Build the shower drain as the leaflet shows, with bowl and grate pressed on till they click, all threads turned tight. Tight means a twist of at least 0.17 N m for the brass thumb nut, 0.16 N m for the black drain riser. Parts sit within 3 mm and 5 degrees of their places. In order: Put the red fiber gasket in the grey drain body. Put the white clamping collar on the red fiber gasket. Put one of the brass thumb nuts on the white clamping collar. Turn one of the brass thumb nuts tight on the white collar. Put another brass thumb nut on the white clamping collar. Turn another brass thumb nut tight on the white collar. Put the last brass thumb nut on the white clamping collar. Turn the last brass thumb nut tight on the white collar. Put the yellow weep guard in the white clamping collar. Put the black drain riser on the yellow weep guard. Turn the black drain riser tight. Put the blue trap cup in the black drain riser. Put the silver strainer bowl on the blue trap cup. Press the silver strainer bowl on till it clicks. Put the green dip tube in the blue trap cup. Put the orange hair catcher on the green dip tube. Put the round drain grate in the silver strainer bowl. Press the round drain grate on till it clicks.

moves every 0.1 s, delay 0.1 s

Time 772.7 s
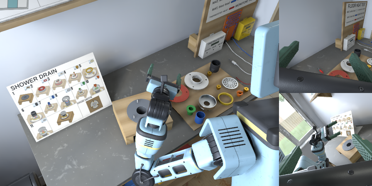C550 R610654431400506502504542591110e697712462 L524685441520506598593529479110e502752357

hold
B500501502
B500505507
B499510514
B499516522
B498520529
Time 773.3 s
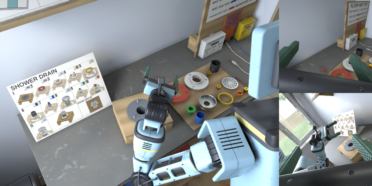C550 R605654430400506499501542591110e693712463 L519685437517506598594529482110e499752354

B498524535
B498528539
B497531544
B496533547
B496535550
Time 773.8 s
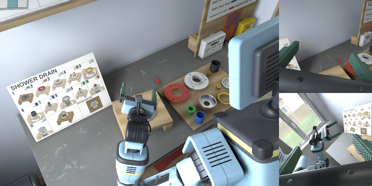C550 R579654420402506484488542590110e663712466 L493685415502506600596529496110e487752332

B496536552
B496536552
B497535551
B497534550
B497533548
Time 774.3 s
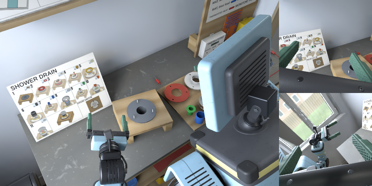C550 R545654400407506463469542585110e614712462 L462685376481506598594529517110e474752291

B497531544
B497528539
B497524534
B498519528
B499514522
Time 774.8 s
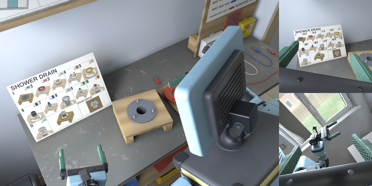C550 R526654382413507450457542580110e585712454 L447685347467506594591529530110e471752264

B500510515
B500505507
hold
hold
hold
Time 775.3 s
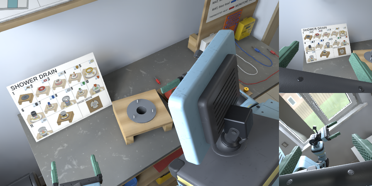C550 R522654379415506448455542579110e579712452 L445685341464506593590529533110e471752259

hold
R499501500500500499460
R501503506502501496460
R502506512505502492460
R503509518508502488469
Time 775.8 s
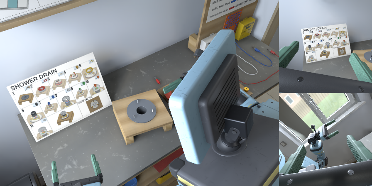C550 R523655381415511449458542580081e580712453 L445685341464506593590529533110e471752259

R503512521509503485500
R503513522509504484500
R504513523509504484500
R504513524510504484500
R504514524510505485500
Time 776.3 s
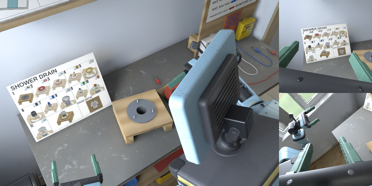C550 R525662392420542459474538589057e587701457 L445685341464506593590529533110e471752259

R505515525510506485500
R505515526510506485500
R505515526510506485500
R505516526511506486500e517479503
R506517528511506486500e526475505
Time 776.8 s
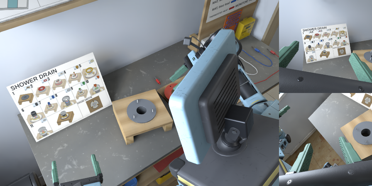C550 R527670406432570477493525597057e592692458 L445685341464506593590529533110e471752259

R507518529511507486500e529474503
R507518530511508487500e526476501
R507519530511508487500e522478499
R507520531511508488500e521480498
R507522534511508488500e519482497
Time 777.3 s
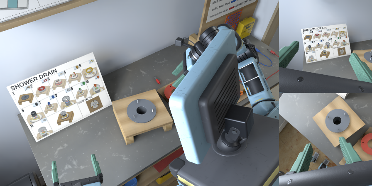C550 R531680422451587502510504599057e606679459 L445685341464506593590529533110e471752259

R508525537511509489500e516488498
R508529539510510491500e517495500
R507533539507509494500e519502502
R507535539503508498500
R506537536498507502500
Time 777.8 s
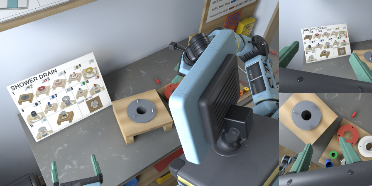C550 R535698445468592523527485595057e618676460 L445685341464506593590529533110e471752259

R505541534495506505500
R504543531493506506500
R503543529492506506500
R503545526493506505500
R503547523495506504500
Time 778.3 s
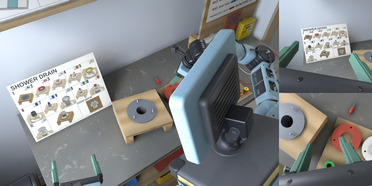C550 R537722462462591516539500592057e631693462 L445685341464506593590529533110e471752259

R503549520496506502500
R503551517497507500500
R503551513500508498500
R503548509501508496500
R502537505502506496500
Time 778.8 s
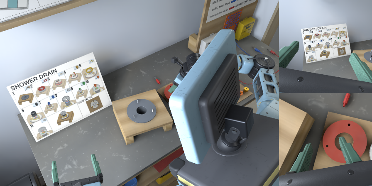C550 R538749470466592518551503586057e634704462 L445685341464506593590529533110e471752259

R501526503502504497500
R501513501
hold
R500500500
hold
R500502499
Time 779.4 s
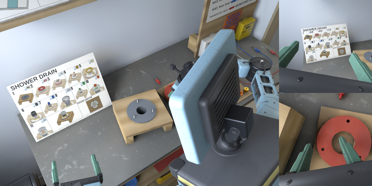C550 R539756471469593520554500584057e632707462 L445685341464506593590529533110e471752259

R501510496e501500500
R501518493
R501519494500500501500
R501517497
R500510499
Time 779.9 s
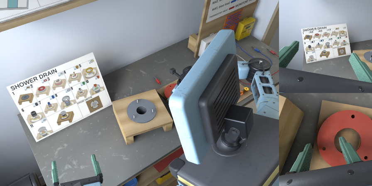C550 R539763469468593520554500584057e633709461 L445685341464506593590529533110e470752259

R500504499
hold
R500500500
R500500500499500500460
R500500500499500500460
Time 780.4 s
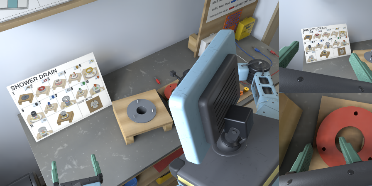C550 R539765469468593520554500584057e633710461 L445685341464506593590529533110e470752259

R500500501500500500460
R500500500501500500461
R500498500
R499490499500501500500
R497479498499502500500
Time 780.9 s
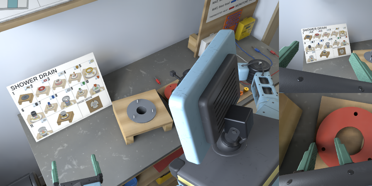C550 R539764469468593520555500584038e633709462 L445685341464506593590529533110e470752259

R491468494500502500500
R485460489500503500500
R478461483500504499500e472482504
R473465479500504499500e465482503
R469470476500504500500e461485501
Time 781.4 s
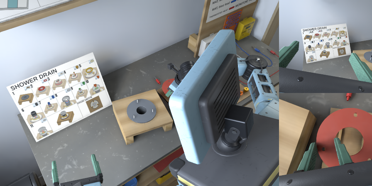C550 R531746463470593522559501581038e621701463 L445685341464506593590529533110e470752259

R468474475500504500500e458485498
R466478473501503500500
R464480472501503500500
R463485471500504500500
R462488471500504501500
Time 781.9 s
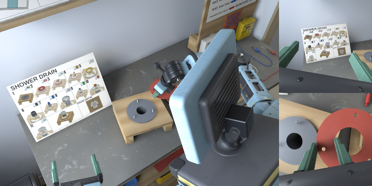C550 R515734450471593524564500577038e602696461 L445685341464506593590529533110e471752259

R462493470500503501500
R462497470501503500500
R464506471501504500500
R467513474500504500500e465502480
R478518483e479504487
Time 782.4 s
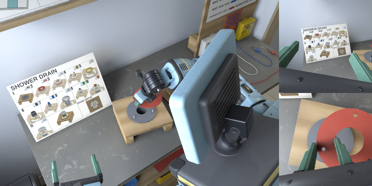C550 R494732433473593526570500572038e577693452 L445685341464506593590529533110e471752259

R490517492500501501500
R498510498
R500504500
R500500500
hold
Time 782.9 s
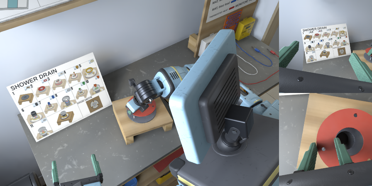C550 R488738429474593526571501570038e571695448 L445685341464506593590529533110e471752259

R500500500501500500500
R500504499503499499500
R500507498505498499500
R500508498506498499500
R501508498506499499500
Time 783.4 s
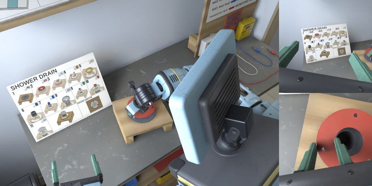C550 R488740428474592530570496571038e570695447 L445685341464506593590529533110e471752259

hold
R500501500
hold
hold
R500502500500499500500
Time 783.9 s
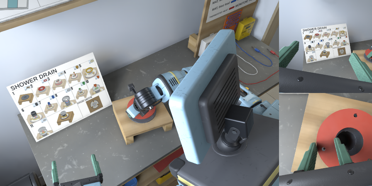C550 R488742428474591534570493571038e569696446 L445685341464506593590529533110e471752259

R500504500
R500505501
R500505500
hold
hold
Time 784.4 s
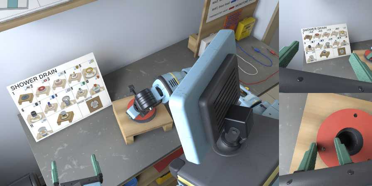C550 R488744428474590534569493572038e569697447 L445685341464506593590529533110e471752259

hold
R500504500
R500508500
R500508500
R500505500
R500503500
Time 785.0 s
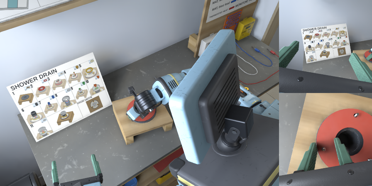C550 R488747428474591534569493572038e569699447 L445685341464506593590529533110e471752259

hold
hold
R500500500500500500512
hold
hold
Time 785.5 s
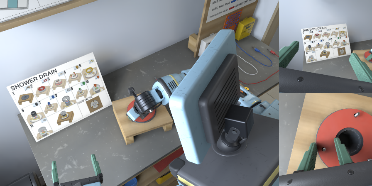C550 R488747428474591534569493572050e569699447 L445685341464506593590529533110e471752259

hold
R501494501500500501500
R503484502499500501500
R511477509498499502534
R523476520496499503500
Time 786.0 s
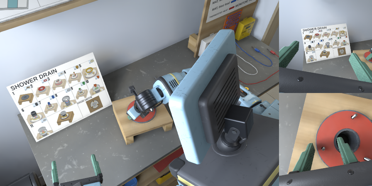C550 R489743429473590533569495572050e572696449 L444685341464506593590529533110e471752259

R534481528495499503500
R539486532496499503500
R539491533497499502500
R540495533
R541498534e550500512
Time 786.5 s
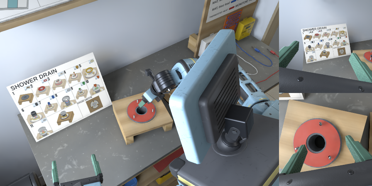C550 R508734445467591526568503574084e599696461 L445685341464506593590529533110e471752259

R541500534500500499500e548498508
R541500534501500498500
R542502535502500497500
R542504535503500496500
R542505535503501496500
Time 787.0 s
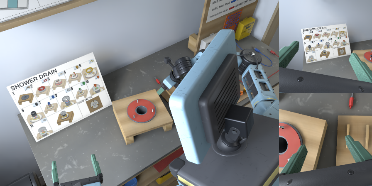C550 R529734462469591528567500574084e620696463 L445685341464506593590529533110e471752259

R542506535503501496500
R541507535503501497500
R541508534502501498500
R540510533501500499500e538501489
R540513533500499500500
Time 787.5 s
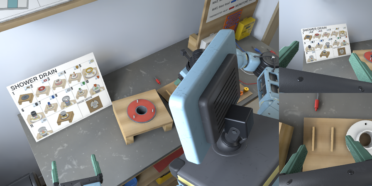C550 R552738481474591533568493573084e642699460 L445685341464506593590529533110e471752259

R539515533499499501500
R537521530498499502500
R534525528497499504500
R526526521497499504500
R515524512498499503500
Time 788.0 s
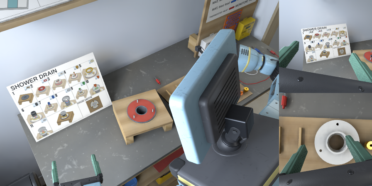C550 R572748498471591530567497574084e659702453 L445685341464506593590529533110e471752259

R506517505
R502507502500500501500
hold
R500500500
R500500500
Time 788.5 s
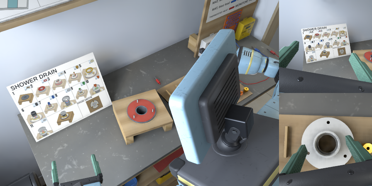C550 R577755501467590528566501575084e663703451 L445685341464506593590529533110e471752259

R500504500
R499511500
R499516501
R499516500
R500512500
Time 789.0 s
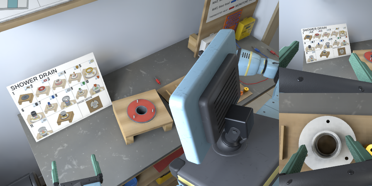C550 R576760502468590528566500575084e662704451 L445685341464506593590529533110e471752259

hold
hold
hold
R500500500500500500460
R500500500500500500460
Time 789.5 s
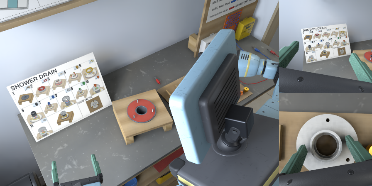C550 R576762502467590528566500575075e662705451 L445685341464506593590529533110e471752259

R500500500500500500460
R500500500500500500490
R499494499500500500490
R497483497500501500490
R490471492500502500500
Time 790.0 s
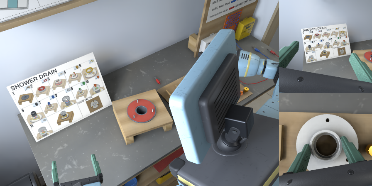C550 R576760501468590528566500575065e662705451 L445685341464506593590529533110e471752259

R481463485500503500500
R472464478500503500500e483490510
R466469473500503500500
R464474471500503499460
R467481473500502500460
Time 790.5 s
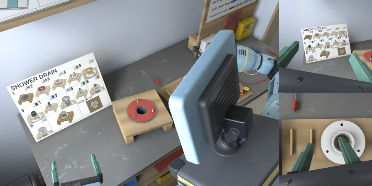C550 R563743490469590530570500571048e655701455 L445685341464506593590529533110e470752259

R481491485500501500460
hold
hold
R508499506500500499540
R515499512501500499540
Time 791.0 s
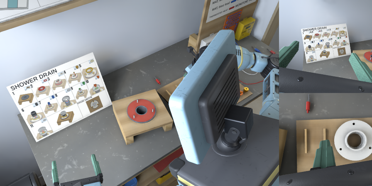C550 R556739485470590530571500570000e648699458 L445685341464506593590529533110e470752259

R525507520501500498540
R532518525501500497540
R531527524500499499540
R526531520499498502539
R516527513499499503500
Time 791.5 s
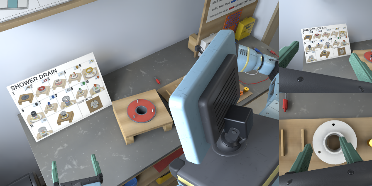C550 R570748496472591531571498571067e657701454 L445685341464506593590529533110e470752259

R508520506499499502500
R502511502
hold
hold
hold
R500508499500500501500
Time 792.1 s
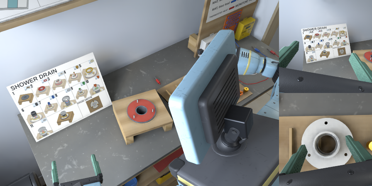C550 R574755499469590530570500572084e661704452 L445685341464506593590529533110e470752259

R500516499
R500518500
R500515500
R500509500
hold
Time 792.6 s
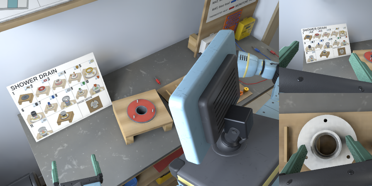C550 R574762499469590530570501572084e661705452 L445685341464506593590529533110e470752259

hold
R500500500500500500460
R500500500500500500460
R500500500500500500460
R500500500500500500460
R500500500500500500490
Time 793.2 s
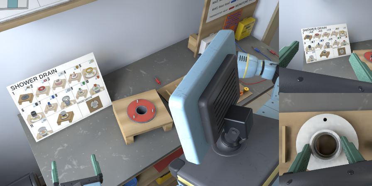C550 R574762499469590530570501572064e661705452 L445685341464506593590529533110e470752259

R500500500500500500490
R499498500500500500490
R499488499500501500500
R496476497
R488467490499502500500e494491504
R479462483499503500500e486489508
R471464477500504500500
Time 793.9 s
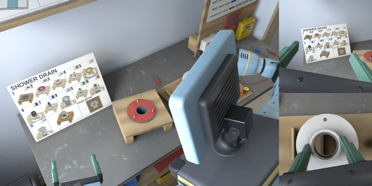C550 R570751496469590530572502570064e658702454 L445685341464506593590529533110e470752259

R466470473500504500500
R464475471500504500500
R463479470500503499500
R461483469500503500500
R460485468500504500500e458489510
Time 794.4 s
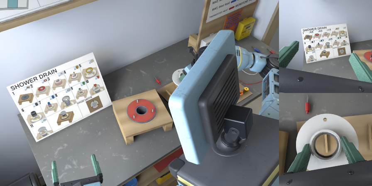C550 R553738482472591531576501565064e644699459 L445685341464506593590529533110e470752259

R460487468500504500500
R460489467500503500500
R460492467500503500500
R459492467501503501500
R459495467500503501500e451491496
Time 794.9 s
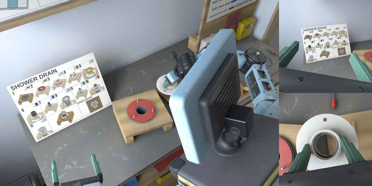C550 R531731464474591533580501560064e619695463 L445685341464506593590529533110e471752259

R460497467500504500500
R460499467500504500500
R460503467501503501500
R461510468501503501500
R465515470500503500500
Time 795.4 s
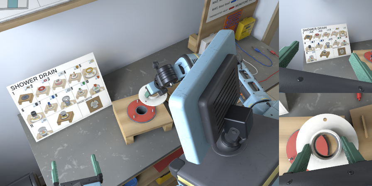C550 R509731446476591535584501554064e591692458 L445685341464506593590529533110e470752259

R476518479500502500500
R487518489500502501500
R495511497500501501500
hold
hold
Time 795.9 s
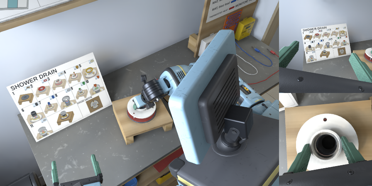C550 R497739437478591536586501550064e577696452 L445685341464506593590529533110e470752259

hold
R500503499e500498500
R500506499500499500500
R500507500
R500505500
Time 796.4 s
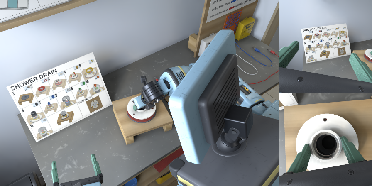C550 R497741437477591536586501551064e578696452 L445685341464506593590529533110e470752259

R500503500
hold
hold
hold
R500504500
R500507500
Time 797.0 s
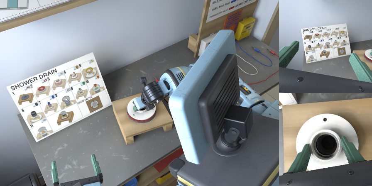C550 R497743437477591536586501551064e578697452 L445685341464506593590529533110e470752259

R500508499
R500506499
hold
hold
R500500500500500500513
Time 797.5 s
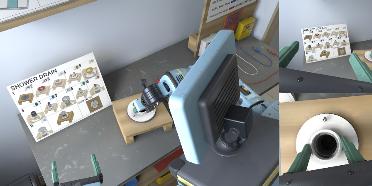C550 R497745437478591536586501551064e577698452 L445685341464506593590529533110e470752259

hold
hold
hold
R500499500
R501489500
R503478501500499499465
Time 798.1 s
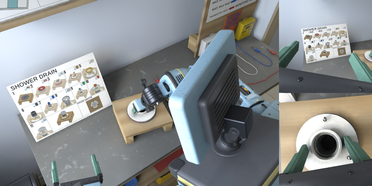C550 R497745437478591536586501551077e577698452 L445685341464506593590529533110e470752259

R513473506498494498500
R525474512497489498500
R537480518497486498500
R544487521498485497500
R547493523500485497500
